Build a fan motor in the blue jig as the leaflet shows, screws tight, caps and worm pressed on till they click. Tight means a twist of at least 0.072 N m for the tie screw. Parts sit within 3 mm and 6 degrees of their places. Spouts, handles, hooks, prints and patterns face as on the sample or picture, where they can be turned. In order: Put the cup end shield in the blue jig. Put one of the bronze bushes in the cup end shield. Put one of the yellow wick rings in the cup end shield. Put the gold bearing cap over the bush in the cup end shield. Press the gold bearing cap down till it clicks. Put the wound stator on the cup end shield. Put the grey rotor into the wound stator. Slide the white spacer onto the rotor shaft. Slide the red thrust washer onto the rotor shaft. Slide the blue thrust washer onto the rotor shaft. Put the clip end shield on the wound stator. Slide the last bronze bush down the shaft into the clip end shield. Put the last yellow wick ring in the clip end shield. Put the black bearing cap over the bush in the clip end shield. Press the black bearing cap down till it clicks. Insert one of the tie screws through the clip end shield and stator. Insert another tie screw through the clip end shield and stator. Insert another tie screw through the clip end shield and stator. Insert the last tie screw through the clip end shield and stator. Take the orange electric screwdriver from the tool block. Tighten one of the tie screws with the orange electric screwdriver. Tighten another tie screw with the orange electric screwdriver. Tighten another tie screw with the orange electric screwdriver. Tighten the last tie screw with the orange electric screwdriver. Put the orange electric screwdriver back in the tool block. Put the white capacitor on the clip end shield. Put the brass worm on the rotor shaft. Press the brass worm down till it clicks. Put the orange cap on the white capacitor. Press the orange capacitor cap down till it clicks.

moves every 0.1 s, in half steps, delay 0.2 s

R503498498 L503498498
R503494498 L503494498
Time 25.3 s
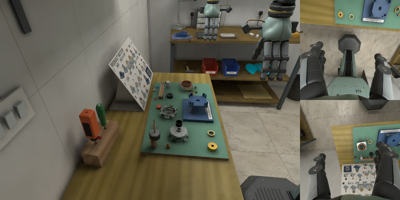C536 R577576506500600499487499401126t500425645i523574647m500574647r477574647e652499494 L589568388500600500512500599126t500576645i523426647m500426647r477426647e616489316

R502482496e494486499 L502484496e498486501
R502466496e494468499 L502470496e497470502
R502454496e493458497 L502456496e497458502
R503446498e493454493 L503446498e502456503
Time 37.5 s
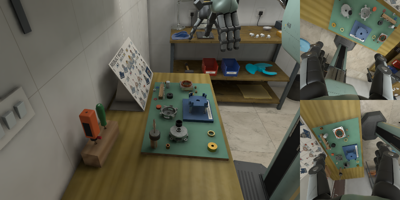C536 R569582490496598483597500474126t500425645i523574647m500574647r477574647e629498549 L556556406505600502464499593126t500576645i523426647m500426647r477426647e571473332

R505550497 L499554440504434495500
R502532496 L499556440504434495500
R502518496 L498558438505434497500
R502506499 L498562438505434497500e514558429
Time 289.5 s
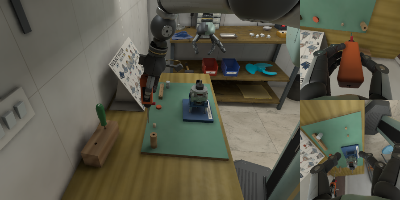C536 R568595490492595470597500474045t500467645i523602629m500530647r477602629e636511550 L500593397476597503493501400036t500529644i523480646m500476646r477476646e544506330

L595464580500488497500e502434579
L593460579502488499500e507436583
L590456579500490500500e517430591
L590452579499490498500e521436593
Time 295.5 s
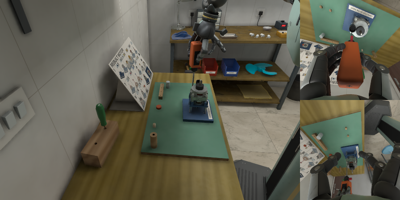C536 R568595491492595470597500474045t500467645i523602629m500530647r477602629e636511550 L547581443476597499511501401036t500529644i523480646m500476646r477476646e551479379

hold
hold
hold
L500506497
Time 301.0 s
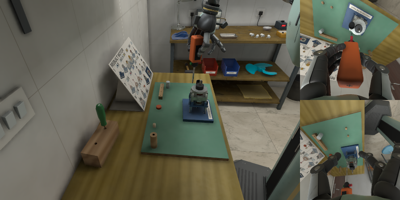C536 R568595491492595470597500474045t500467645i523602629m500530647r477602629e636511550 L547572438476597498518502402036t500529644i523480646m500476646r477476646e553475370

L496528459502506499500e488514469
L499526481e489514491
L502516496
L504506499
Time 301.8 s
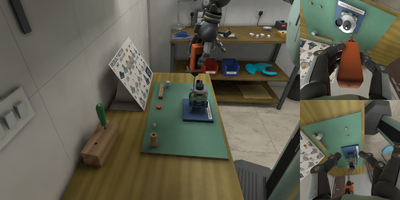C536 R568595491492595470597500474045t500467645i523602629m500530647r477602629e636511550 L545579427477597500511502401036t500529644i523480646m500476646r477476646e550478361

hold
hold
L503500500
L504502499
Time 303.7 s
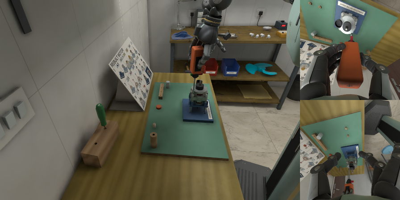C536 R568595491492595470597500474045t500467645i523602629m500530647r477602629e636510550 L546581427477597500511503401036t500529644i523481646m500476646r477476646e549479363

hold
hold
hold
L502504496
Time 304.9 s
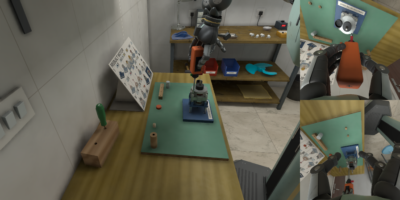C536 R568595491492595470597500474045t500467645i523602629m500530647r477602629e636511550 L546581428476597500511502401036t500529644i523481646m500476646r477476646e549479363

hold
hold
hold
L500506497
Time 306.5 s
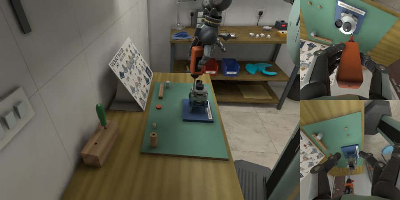C536 R568595491492595470597500474045t500467645i523602629m500530647r477602629e636511550 L546582428476597500511502401036t500529644i523481646m500476646r477476646e549480363

hold
hold
L500506497t500472490i500517493m500519494
hold
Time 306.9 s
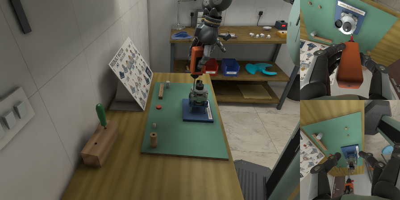C536 R568595491492595470597500474045t500467645i523602629m500530647r477602629e636511550 L546582428476597500511502401036t500529644i523481646m500476646r477476646e549480363

hold
L502506496
hold
hold
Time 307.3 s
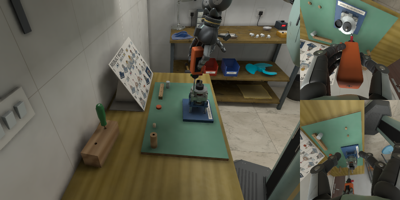C536 R568595491492595470597500474045t500467645i523602629m500530647r477602629e636511550 L546582428476597500511502401036t500529644i523481646m500476646r477476646e549480363

L500506497
hold
hold
hold
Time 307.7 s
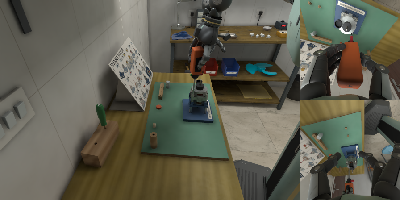C536 R568595491492595470597500474045t500467645i523602629m500530647r477602629e636511550 L546582428476597500511502401036t500529644i523481646m500476646r477476646e549480363

L502506496
hold
L500506497500502500500
hold
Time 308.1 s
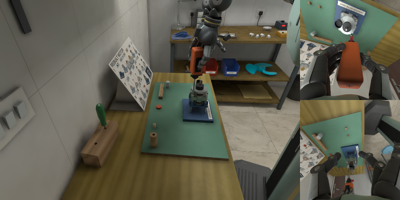C536 R568595491492595470597500474045t500467645i523602629m500530647r477602629e636511550 L546582428476597500511502401036t500529644i523481646m500476646r477477646e549480363

hold
hold
hold
hold
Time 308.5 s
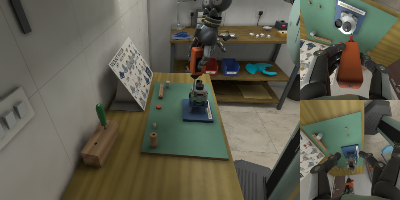C536 R568595491492595470597500474045t500467645i523602629m500530647r477602629e636511550 L546582427476597500512502401036t500529644i523481646m500476646r477477646e549480364

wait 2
L502504496
L502500496
L502498499
L502496499
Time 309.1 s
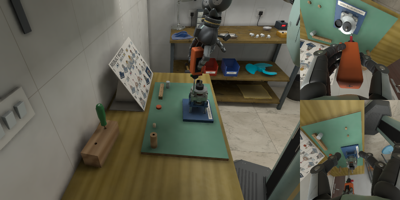C536 R568595491492595470597500474045t500467645i523602629m500530647r477602629e636511550 L546582427476597499512502401036t500529644i523481646m500476646r477477646e549480363

L502496499500498500500
L502496499500492500500
L502494499501492502500
L502492499501492502500
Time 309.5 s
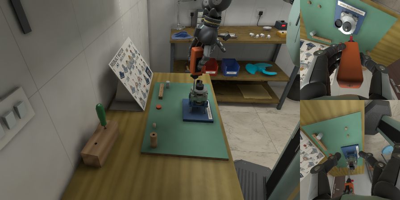C536 R568595491492595470597500474045t500467645i523602629m500530647r477602629e636511550 L546582428477597499514502401036t500529644i523481646m500476646r477477646e549480364

L502488499
L503486498
L503480498
L503474498e511486495
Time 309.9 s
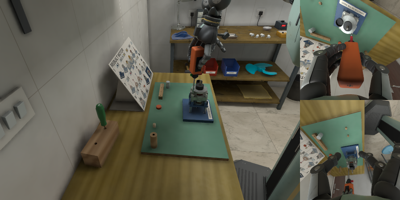C536 R568595491492595470597500474045t500467645i523602629m500530647r477602629e636510550 L546581428477597498519502402036t500529644i523481646m500476646r477477646e549479364

L514460495500502500500e517478490
L529454492500506500500e521476485
L551472489500510500500i500515494e516482491
L567498484499510498500e508490504
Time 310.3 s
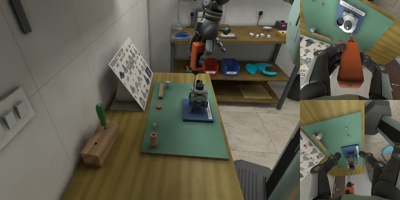C536 R568595491492595470597500474045t500467645i523602629m500530647r477602629e636511550 L547574427477597498518503402036t500529644i523481646m500476646r477477646e553475361

L558518488499508498500e499500513
L537528493500506500500e493508517
L518526497e489512515
L506516498e491508509
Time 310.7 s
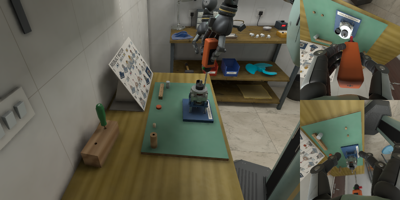C536 R568595491492595470597500474045t500467645i523602629m500530647r477602629e636511550 L559575425477597500511502401036t500529644i523481646m500476646r477477646e554474363

L502506496e495504503
Le497502500
hold
L503498498
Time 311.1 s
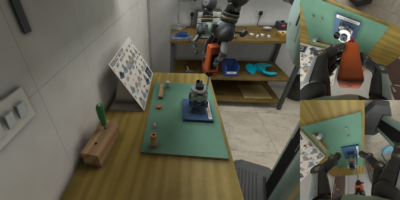C536 R568595491492595470597500474045t500467645i523602629m500530647r477602629e636510550 L560579425477597500510502401036t500529644i523481646m500476646r477477646e553475365

hold
hold
hold
hold
L503498498
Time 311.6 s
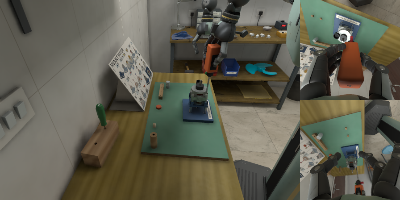C536 R568595491492595470597500474045t500467645i523602629m500530647r477602629e636511550 L560579425477597500510502401036t500529644i523481646m500476646r477477646e552475365

L503502498
L502504499
L502502499
hold
L503498498
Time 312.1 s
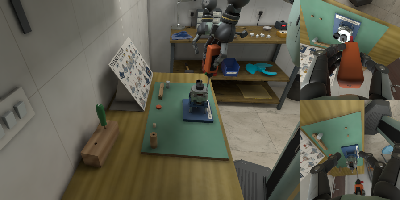C536 R568595491492595470597500474045t500467645i523602629m500530647r477602629e636511550 L560580425477597500510502401036t500529644i523481646m500476646r477477646e552476365

hold
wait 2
L503500498
L503504498
L503504498
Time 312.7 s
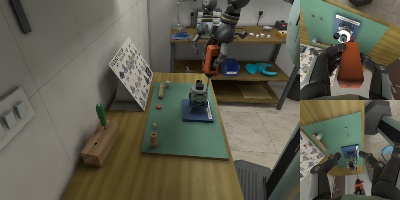C536 R568595491492595470597500474045t500467645i523602629m500530647r477602629e636511550 L560580425477597500510502401036t500529644i523481646m500476646r477477646e552476366

L503504498
L503504498
L503504498
hold
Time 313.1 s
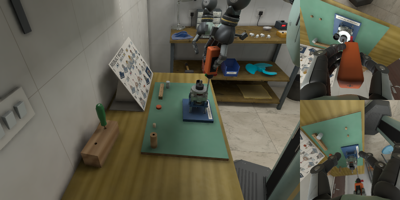C536 R568595491492595470597500474045t500467645i523602629m500530647r477602629e636510550 L561581425477597500510503401036t500529644i523481646m500476646r477477646e551476366

L500504497
hold
hold
hold
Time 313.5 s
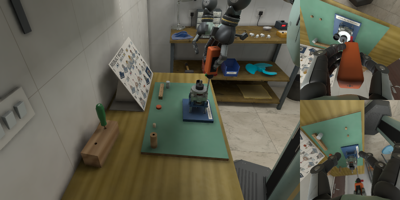C536 R568595491492595470597500474045t500467645i523602629m500530647r477602629e636511550 L561581426477597500510502401036t500529644i523481646m500476646r477477646e551477367

L500506497
hold
hold
hold
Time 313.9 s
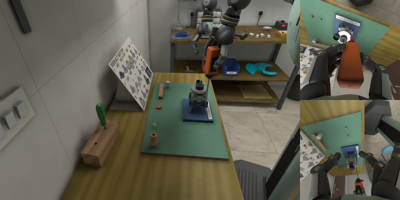C536 R568595491492595470597500474045t500467645i523602629m500530647r477602629e636511550 L561581426477597500510502401036t500529644i523481645m500476646r477477646e551477367

hold
L500506497
hold
hold
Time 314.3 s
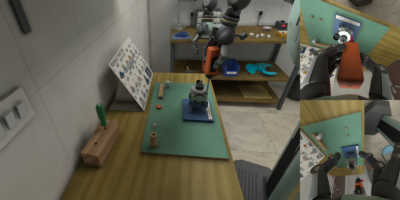C536 R568595491492595470597500474045t500467645i523602629m500530647r477602629e636511550 L561581426477597500510502401036t500529644i523481645m500476646r477477646e551477367

hold
L501506494
hold
L500506497
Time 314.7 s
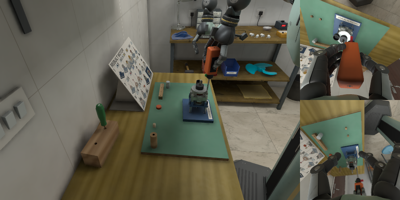C536 R568595491492595470597500474045t500467645i523602629m500530647r477602629e636511550 L561582426477597500510502401036t500529644i523481645m500476646r477477646e551477367

L500506497
hold
hold
Li500514495m500519493r500516495
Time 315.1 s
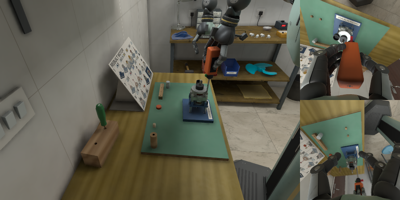C536 R568595491492595470597500474045t500467645i523602629m500530647r477602629e636511550 L561582426477597500510503401036t500529644i523481645m500476646r477477646e551477367

L502506496
hold
hold
L500506497
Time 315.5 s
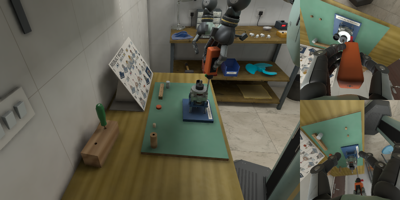C536 R568595491492595470597500474045t500467645i523602629m500530647r477602629e636511550 L561582426477597500510503401036t500529644i523481645m500476646r477477646e551477367

hold
hold
hold
hold
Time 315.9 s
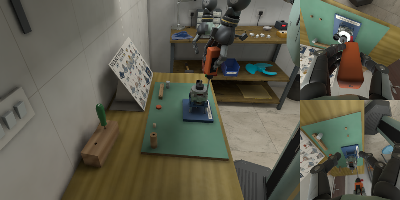C536 R568595491492595470597500474045t500467645i523602629m500530647r477602629e636511550 L561582426477597500510502401036t500529644i523481645m500476646r477477646e551477367

hold
L502506496
hold
hold
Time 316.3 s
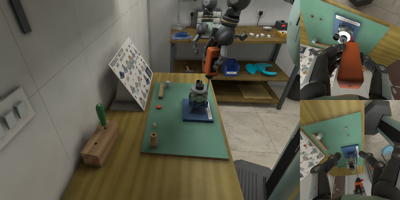C536 R568595491492595470597500474045t500467645i523602629m500530647r477602629e636511550 L561582426477597500510502401036t500529644i523481645m500476646r477477646e551477367

L500506497
hold
hold
hold
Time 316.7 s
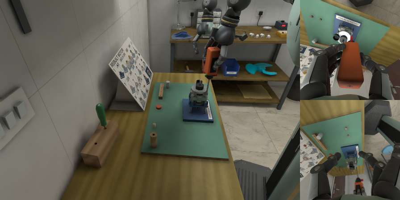C536 R568595491492595470597500474045t500467645i523602629m500530647r477602629e636511550 L561582426477597500510502401036t500529644i523481646m500476646r477477646e551477367

hold
L502506496
hold
hold
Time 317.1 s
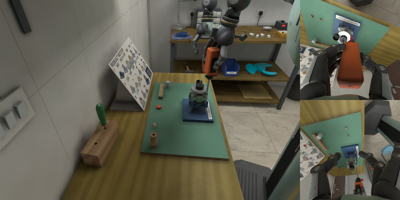C536 R568595491492595470597500474045t500467645i523602629m500530647r477602629e636511550 L561582426476597500511503401036t500529644i523481646m500476646r477477646e551477367

hold
hold
hold
hold
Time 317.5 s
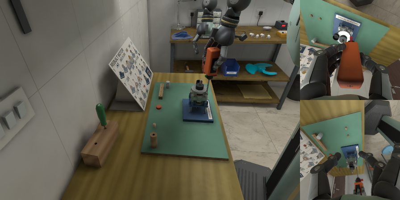C536 R568595491492595470597500474045t500467645i523602629m500530647r477602629e636511550 L560582425476597500512503401036t500529644i523481646m500476646r477478646e551477367

hold
hold
hold
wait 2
L500502497
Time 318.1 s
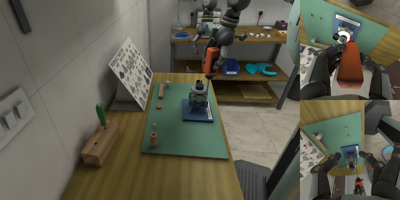C536 R568595491492595470597500474045t500467645i523602629m500530647r477602629e636511550 L561582425477597500512503401036t500529644i523481646m500476646r477477646e551477367

L500500497
L500498497
L502496496
L503494498500498500500
L502494499500490500500
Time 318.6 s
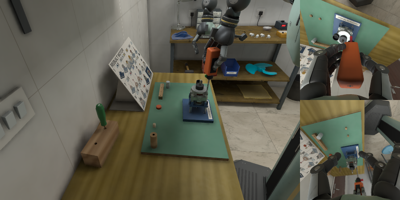C536 R568595491492595470597500474045t500467645i523602629m500530647r477602629e636511550 L560582425477597499512502401036t500529644i523481646m500476646r477477646e551477367

L502494499500488500500e503494505
L502492499500488500500
L502488499
L502486499
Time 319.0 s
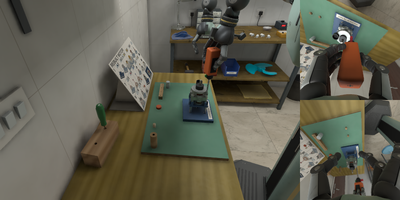C536 R568595491492595470597500474045t500467645i523602629m500530647r477602629e636510550 L560582426477597498519502402036t500529644i523482646m500476646r477477646e552476368

L502480499
L503474500
L504462509500504500500
L506454523500508500500
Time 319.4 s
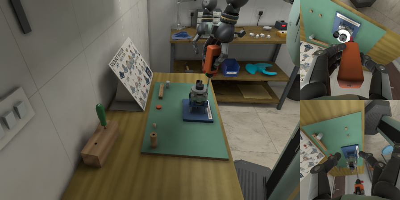C536 R568595491492595470597500474045t500467645i523602629m500530647r477602629e636510550 L560578426478597497521502402036t500529644i523482646m500476646r477477646e553474367

L509472547500510500500
L511500564500512500500e507498561
L509520557499512498500e500508559
L507528534500508500500e496516542
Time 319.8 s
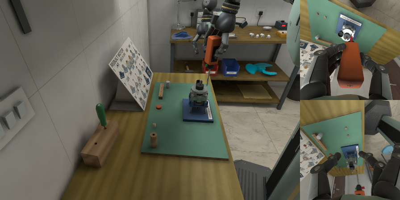C536 R568595490492595470597500474045t500467645i523602629m500530647r477602629e636510550 L562572433478597499515502401036t500529644i523482646m500476646r477477646e556472373

L504524512e492514523
L503516498e492510510
L503506493502500499500e495506503
Lt500471489i500513496m500520493e497502500
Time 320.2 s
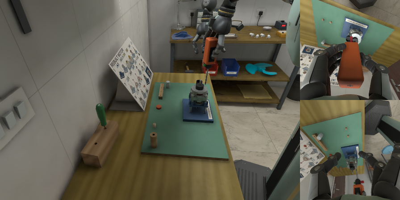C536 R568595491492595470597500474045t500467645i523602629m500530647r477602629e636510550 L562578441478598499510502401036t500529644i523482646m500476646r477477646e555475380

hold
hold
hold
hold
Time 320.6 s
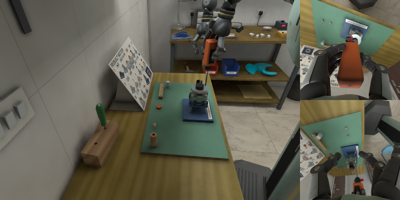C536 R568595491492595470597500474045t500467645i523602629m500530647r477602629e636510550 L562579440478598500510502401036t500529644i523482646m500476646r477477646e554475379

hold
L503500498
L504504499
L504504499
hold
